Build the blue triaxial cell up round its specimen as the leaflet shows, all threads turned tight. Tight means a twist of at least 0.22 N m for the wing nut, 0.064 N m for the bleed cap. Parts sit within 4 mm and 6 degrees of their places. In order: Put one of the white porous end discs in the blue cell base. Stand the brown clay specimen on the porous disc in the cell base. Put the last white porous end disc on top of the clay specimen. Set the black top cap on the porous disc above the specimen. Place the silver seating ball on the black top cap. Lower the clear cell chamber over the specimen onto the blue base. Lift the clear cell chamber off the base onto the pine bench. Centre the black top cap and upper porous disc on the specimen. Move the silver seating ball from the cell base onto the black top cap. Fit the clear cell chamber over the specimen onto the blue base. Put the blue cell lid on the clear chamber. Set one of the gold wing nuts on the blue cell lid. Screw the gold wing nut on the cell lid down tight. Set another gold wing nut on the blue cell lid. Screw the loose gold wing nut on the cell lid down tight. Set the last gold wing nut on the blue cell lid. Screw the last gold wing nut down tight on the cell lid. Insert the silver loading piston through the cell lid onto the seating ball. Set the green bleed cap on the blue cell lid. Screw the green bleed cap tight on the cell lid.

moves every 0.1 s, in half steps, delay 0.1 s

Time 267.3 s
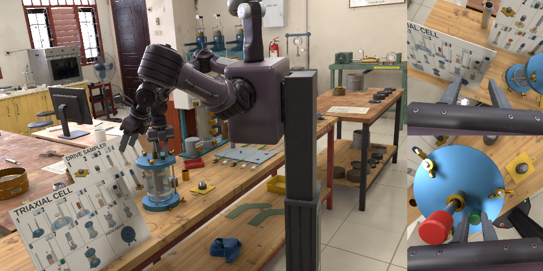C516 R446633627500600500595500532021e499538673 L424599563454587519539500592050e473522479

R505498503500498500510
R505498503500490500507
R505498503500454500500
R505498503500418500500e499476486
R503498499500402500500
R503498499500398500500
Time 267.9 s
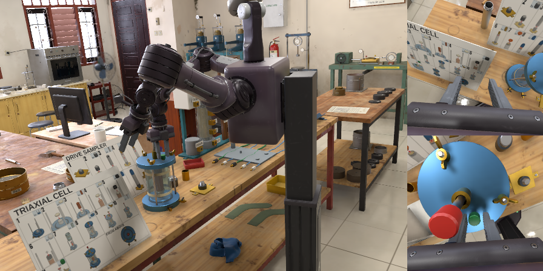C516 R446633627500600500573500568028e499534671 L424599563454587519539500592050e473522479

R503498499500398500500
R502498501499406502489e501474482
R504498502499442502500
R504500502500490500500
R504500502500544500500
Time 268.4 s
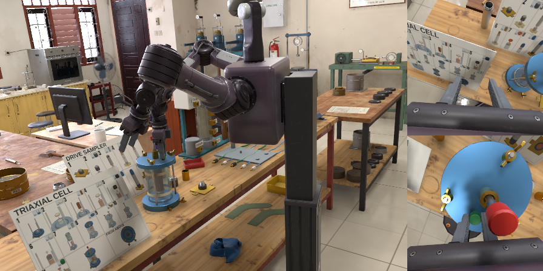C516 R446633627500600500508500600021e500529668 L424599563454587519539500592050e473522479

R504500502500584500496
R504498502500600500500
R504498502500602500500
R504498502500602500500e497524510
R504498502500594500510
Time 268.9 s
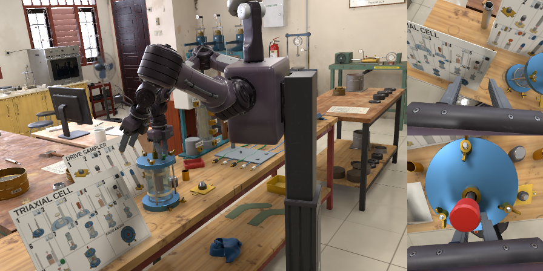C516 R446633627500600500578500563021e499536672 L424599563454587519539500592050e473522479

R504498502500556500507
R505498503500510500500
R504498502500458500500
R502500501500416500500
R503500499499400502500e500474484
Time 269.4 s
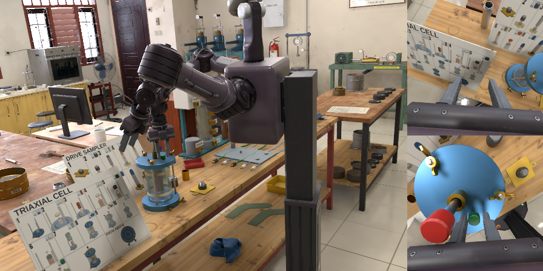C516 R446633627500600500585500553028e499536672 L424599563454587519539500592050e473522479

R503498499499398502500
R504498500500398500500
R504498502500404500489
R504498502500444500500
R502498501500492500500
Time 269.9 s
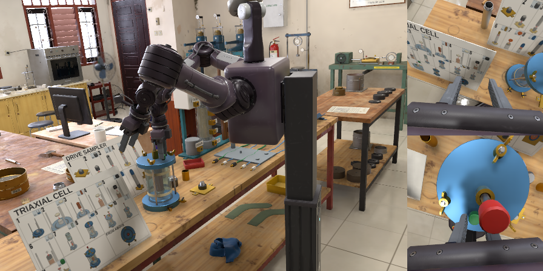C516 R446633627500600500510500599028e500530669 L424599563454587519539500592050e473522479

R503500499500542500500
R504500502500582500500e497520510
R504500502499600502500
R504500502500602500500
R504500502500602500500
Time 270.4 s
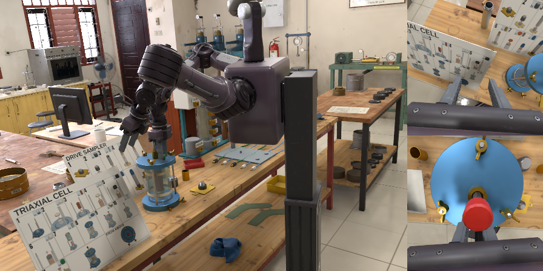C516 R446633627500600500571500570021e499535672 L424599563454587519539500592050e473522479

R504500502500596500510e496524507
R504500502500558500507
R505500503500510500500
R505500503500456500500
R502498501500416500500
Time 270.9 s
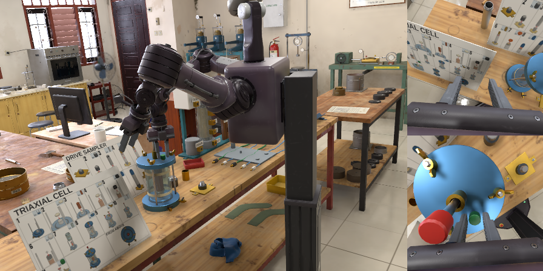C516 R446633627500600500592500538028e499537673 L424599563454587519539500592050e473522479

R503498499500400500500e498474483
R503498499500398500500
R502498501500398500500
R504498502500406500490
R504498502499444502500
